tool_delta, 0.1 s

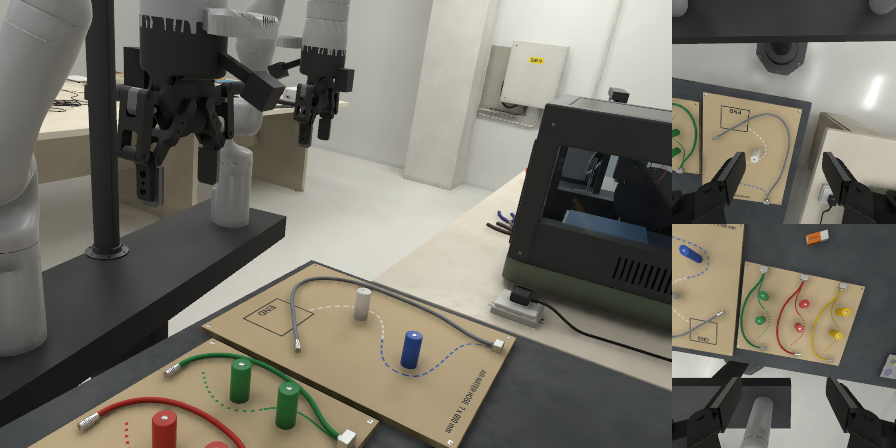R -132 155 494, 0 100 0, -34 0 -94, 85. L -16 176 921, 0 100 0, 36 0 93, 79. Camera 447, 4 34 94, 99 -12 0

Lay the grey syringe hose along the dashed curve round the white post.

R500500500500500500499 L465506537500500502475
